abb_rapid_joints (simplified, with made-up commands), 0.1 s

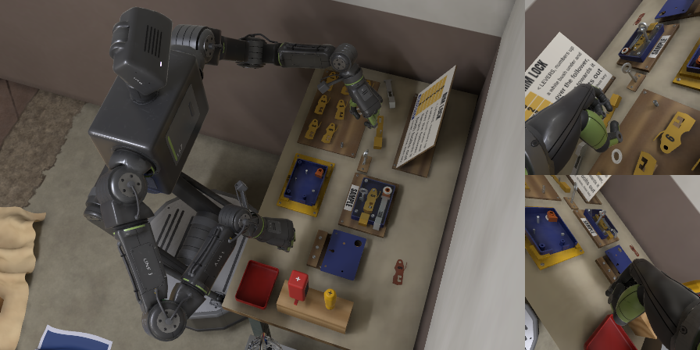R joints 50 49 -77 132 28 -73 59, 375 -105 92, 0 -1 -100, 91 41 -1, 0, tips 21 44 80, 18 47 124, 6 44 74, -10 40 66, -22 39 60. L joints 12 37 2 95 56 -73 -26, 483 346 56, 0 -4 -100, -88 47 -2, 10, tips 18 -29 107, 18 -65 108, 6 -44 74, -10 -40 66, -21 -39 59. Torso joints 442. Base. Camera 669 -725 1755, -22 42 -88, 94 33 -7
T_ROB_R: MoveAbsJ [49.9,48.8,-77.1,132.2,27.8,-73.3,58.9], v10, fine, tool0;
T_ROB_R: g_MoveTo 0.0;
T_ROB_R: Set_thumb [21.2,44.3,80.5];
T_ROB_R: Set_index [17.8,46.6,124.1];
T_ROB_R: Set_middle [6.0,43.8,74.4];
T_ROB_R: Set_ring [-9.9,40.1,66.5];
T_ROB_R: Set_little [-22.1,38.6,59.6];
T_ROB_L: MoveAbsJ [11.8,37.1,2.1,95.2,56.1,-73.3,-26.1], v10, fine, tool0;
T_ROB_L: g_MoveTo 9.8;
T_ROB_L: Set_thumb [17.6,-29.4,106.8];
T_ROB_L: Set_index [17.8,-64.9,108.1];
T_ROB_L: Set_middle [6.5,-43.6,73.7];
T_ROB_L: Set_ring [-9.9,-40.3,65.8];
T_ROB_L: Set_little [-21.3,-38.8,59.4];
Set_torso [442.3];
Set_base [0.0,0.0,0.0];

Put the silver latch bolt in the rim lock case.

T_ROB_R: MoveAbsJ [50.0,48.8,-77.0,132.3,27.9,-73.4,58.9], v10, fine, tool0;
T_ROB_R: Set_thumb [21.1,44.5,80.5];
T_ROB_R: Set_index [17.6,47.6,125.0];
T_ROB_R: Set_middle [6.0,43.8,74.3];
T_ROB_R: Set_ring [-10.0,40.2,66.6];
T_ROB_R: Set_little [-21.8,38.8,59.6];
T_ROB_L: MoveAbsJ [11.7,36.3,3.9,94.0,50.5,-71.5,-19.8], v150, fine, tool0;
T_ROB_L: Set_thumb [17.1,-29.3,105.9];
T_ROB_L: Set_index [17.5,-65.4,107.9];
T_ROB_L: Set_middle [6.5,-43.4,73.4];
T_ROB_L: Set_ring [-9.9,-40.3,65.7];
T_ROB_L: Set_little [-21.1,-38.9,59.0];
Set_base [0.2,-0.1,0.0];
